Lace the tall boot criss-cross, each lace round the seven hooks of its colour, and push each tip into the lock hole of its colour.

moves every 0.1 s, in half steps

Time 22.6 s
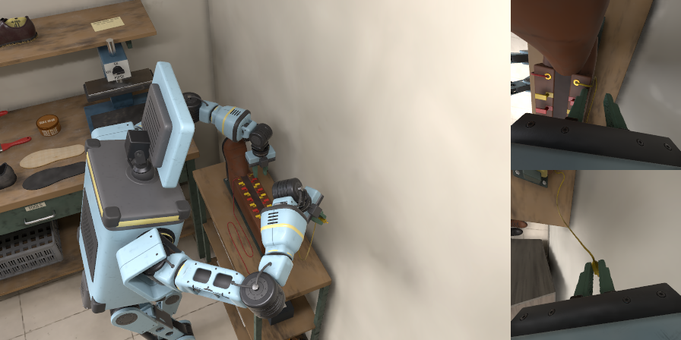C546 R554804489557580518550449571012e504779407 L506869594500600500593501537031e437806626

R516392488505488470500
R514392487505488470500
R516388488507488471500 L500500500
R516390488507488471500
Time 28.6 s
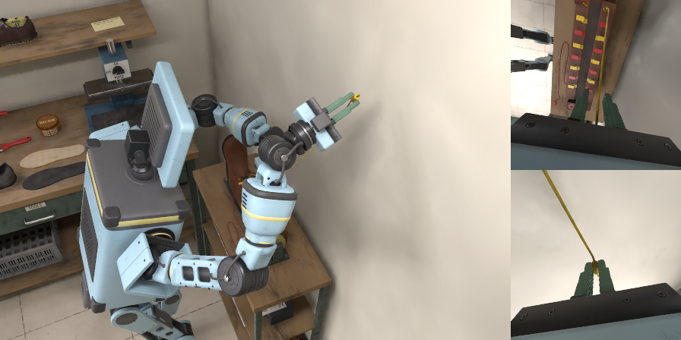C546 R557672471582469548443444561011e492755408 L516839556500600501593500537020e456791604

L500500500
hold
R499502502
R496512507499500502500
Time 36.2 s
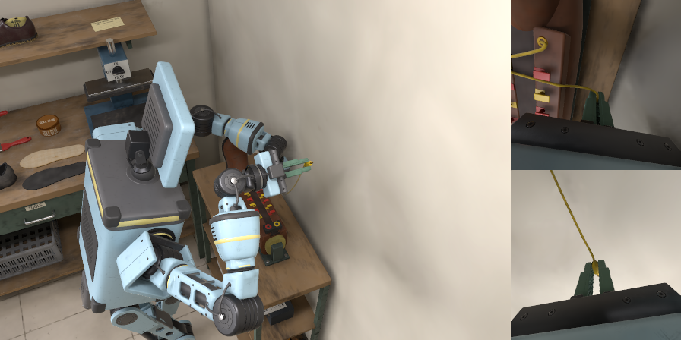C546 R535728473592508538474439575011e489770391 L520877585499600500593501537002e449812614

R501492498 L500510452
R501484496501498498500 L495502432e517496478
R502478494504498495500 L492496437
R502472492504498493500 L491486452
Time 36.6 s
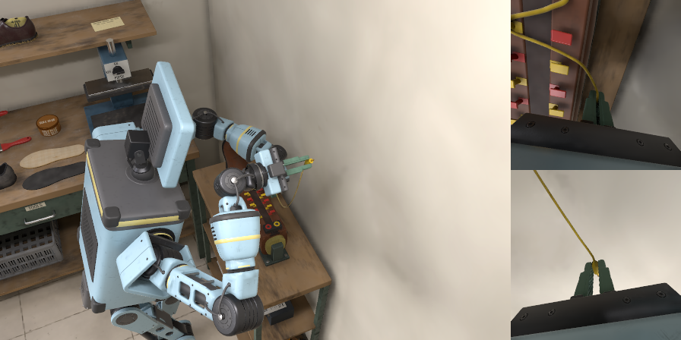C546 R535724472592505539472439574011e489770391 L519877572500600500593500537002e452812610

R505464491504498493500 L490466470
R505452491505496491500 L490438485
R503448488505496491500e494490500 L477430493
R504444487505496489500e494490500 L461436492
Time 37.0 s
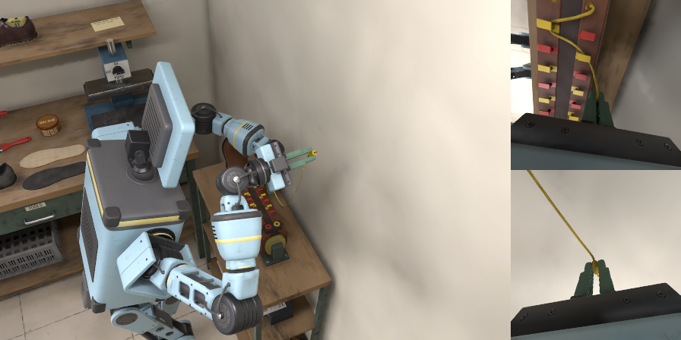C546 R536714470591498542466438571011e489768391 L515865569500600500593500537002e452807611

R505430485506496485500e497490503 L455456491
R505420483507494483500e498488506 L459472490502500501524
R506446487505496489500 L475490493501500502500
hold
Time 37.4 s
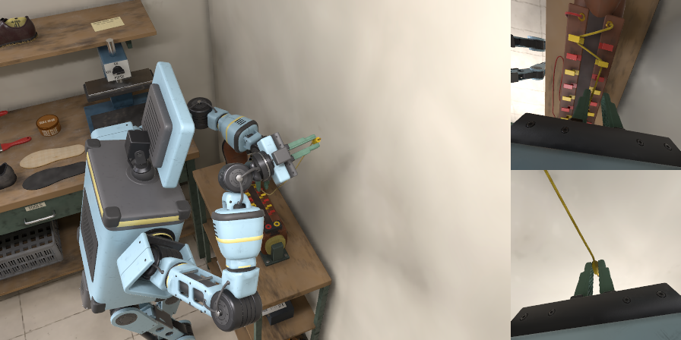C546 R537701467589489544458439568011e488766392 L508859567500600500593500537026e449804616

hold
L501502496
R498498499 L499500481
L502496465
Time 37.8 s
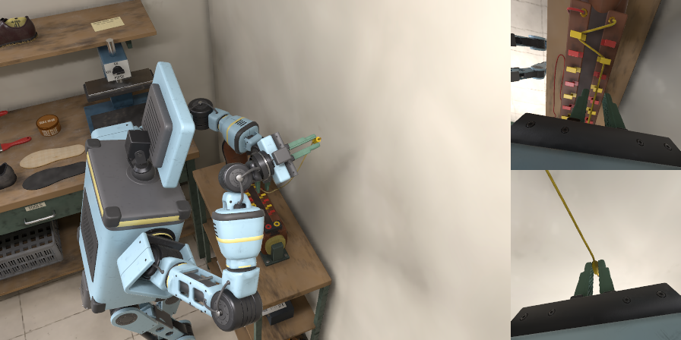C546 R537701467589488544458439568011e488766392 L508859564499600500593501537026e450804615

R501498498501500498500 L508480450
R503498497 L515462442e530474461
L519450437
L519446437
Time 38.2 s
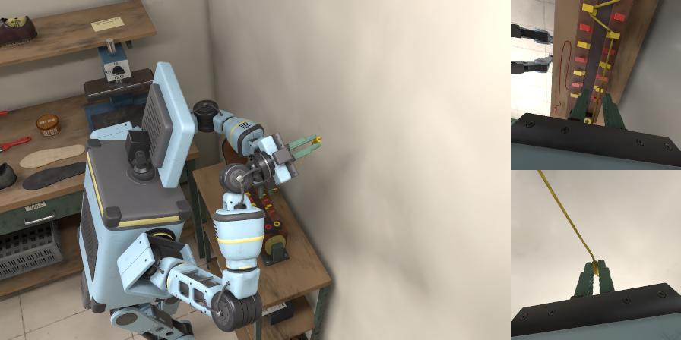C546 R537700466589488544458439567011e488766392 L511851552499600500593501537026e456800606

L517444436
L518444441
L514456452
R500500500 L510468465
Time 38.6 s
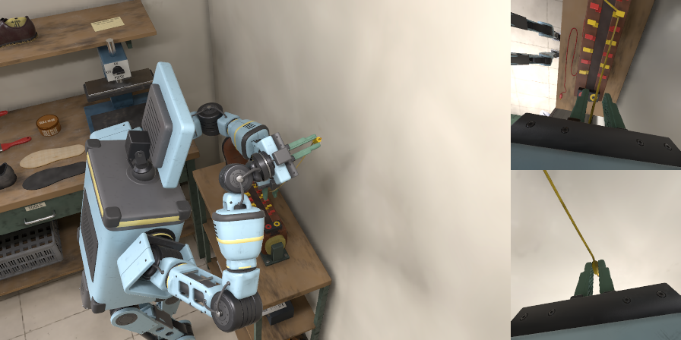C546 R537700466589488544458439567011e488766392 L515840540499600500593501537026e461794595

L505484483
hold
hold
L500500500500500500474
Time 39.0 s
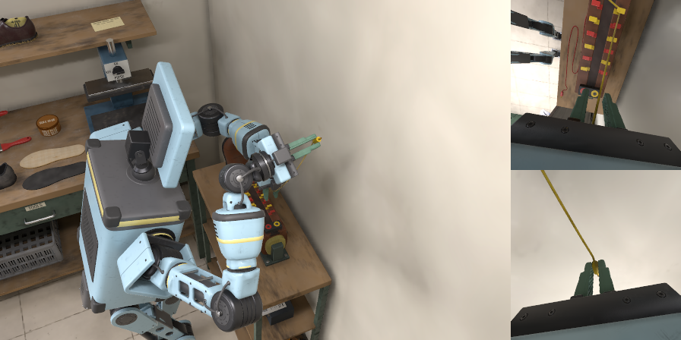C546 R537700466589488544458439567011e488766392 L515839539499600500593501537026e462793593

hold
hold
hold
R499502502
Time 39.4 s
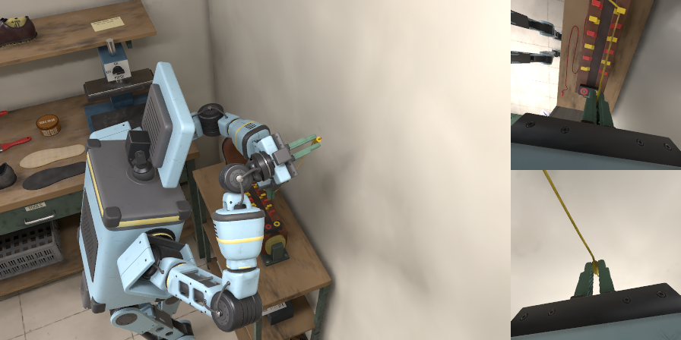C546 R537700466589488544458439567011e488766392 L515839538499600500593501537002e462793593

R498512508499500504500
R497522512498502506500
R497518510
hold
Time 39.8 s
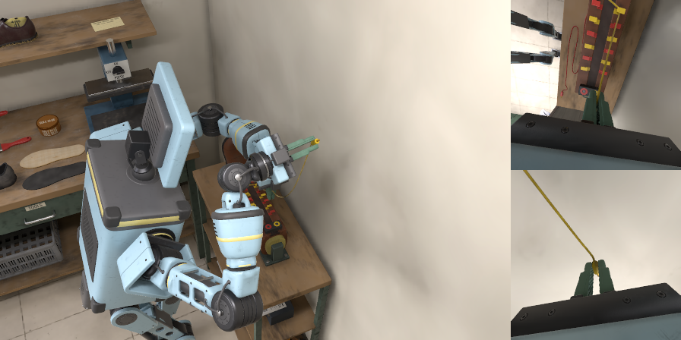C546 R537704468589490544460439568011e489766392 L515839539499600500593501537002e462793593

hold
hold
hold
hold
hold
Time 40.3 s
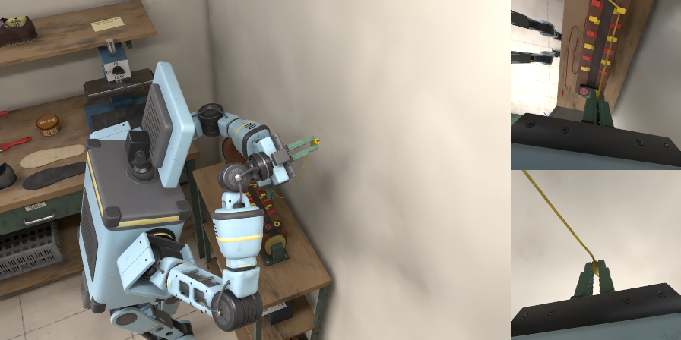C546 R537704468589490544460439568011e489766392 L515839538499600500593501537002e462793593

hold
hold
hold
hold
hold
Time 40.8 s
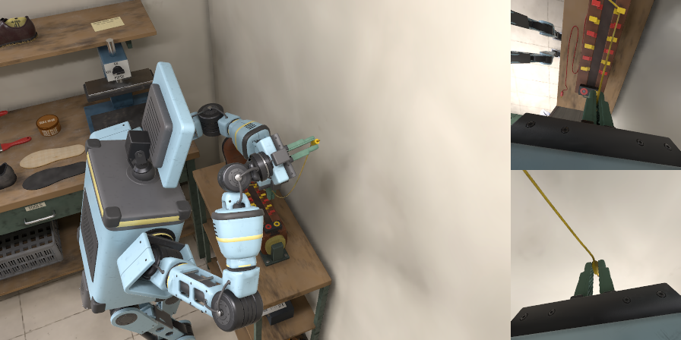C546 R537704468589490544460439568011e489766392 L515839538499600500593501537002e462793593

hold
hold
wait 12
R499516504497502503500 L479498506
R498532506496502507500 L457494512499500498500e480494540
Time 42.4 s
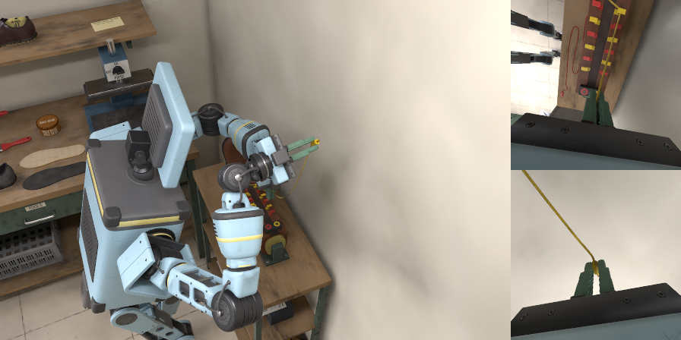C546 R537705468590491543461439569011e489767392 L513839539499600500593501537002e462793594

R498536508496502507500 L434488518e471490554
R496534507496504507500 L417484521
R497546510495504509500 L412488524501500502500
R495558511494504513500 L413494526
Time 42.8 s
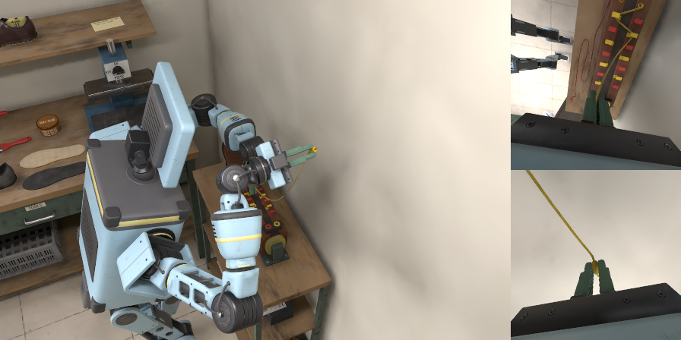C546 R536713470591498541466439572011e489768392 L497836543501600500593499537002e455791607

R495576515491506516500e500508494 L415514519
R495586517491506516500e501508496 L416534509
R492594519490506518500e503510497 L418546509
R492596519490506520500e506508502 L421554514
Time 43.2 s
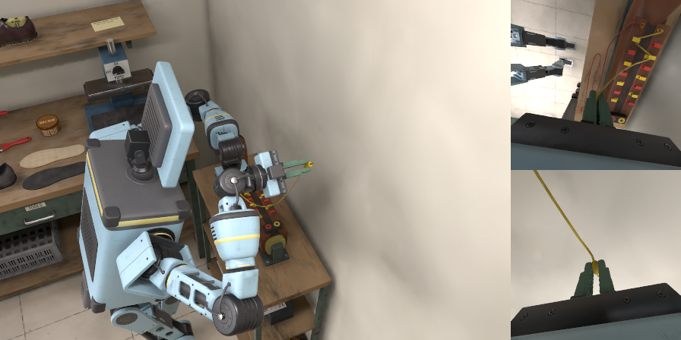C546 R535731474592511537476440576011e489770391 L479841546501600500593499537002e448794616

R492600521494506521500e509510505 L425564520
R492594521498506520500e510510507 L436566521
R493586517498506520500e510508507 L447576518
R495580515498504520500e510508507 L458588515
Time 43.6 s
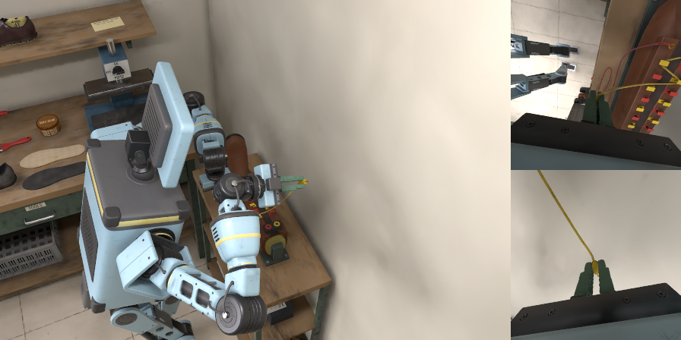C546 R533752478591526532489440579011e491773392 L464857550500600500593500537002e441804624

R495558511502504515500 L474588509
R498546508500504513500 L484590504
R499528504500502508500 L496572499
R499514502 L507550492
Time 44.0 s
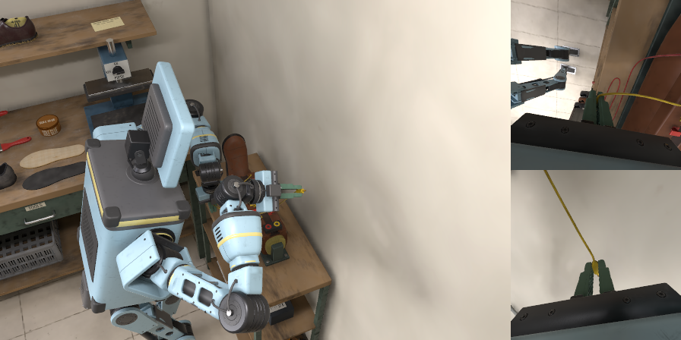C546 R532762480589534530497439579011e493774393 L460875551500600500593500537002e438815625

R501498498 L523524471
R502484494501498496500 L538506451e549502454
R503472490500498492500 L556498439
R505464489499498489500 L571498437
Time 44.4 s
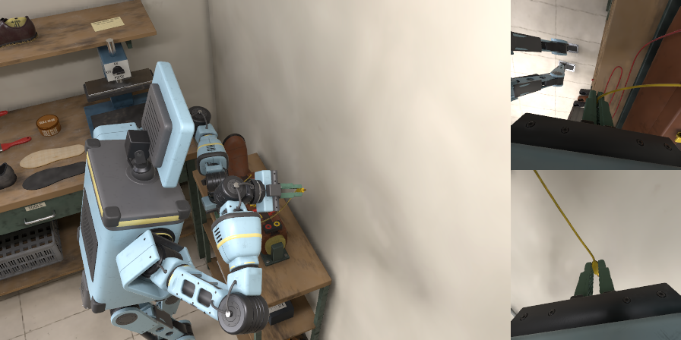C546 R533760479589532531495439579011e492774392 L468878542500600500593500537002e446816616

R505456489499498489500 L572498448
R505450489500496487500 L564496460
R503446488500496485500 L543478475
R504446487500496487500 L524456488
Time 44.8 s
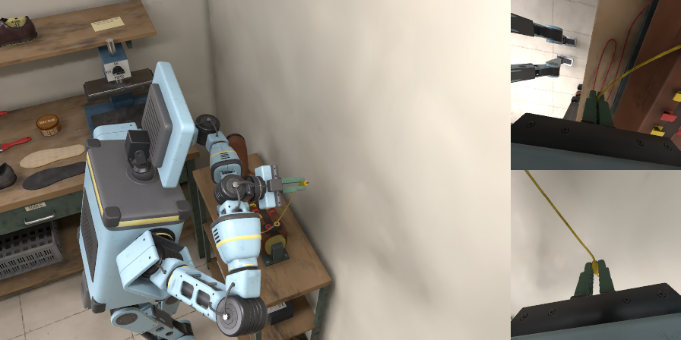C546 R534749477591524533487440579011e491773391 L481876533500600500593500537002e455816605

R505442485500498487500e490490493 L519432499
R506442487501498488500e490490493 L521416508
R506442487503496488500 L530410519
R506448487505496489500 L537418530
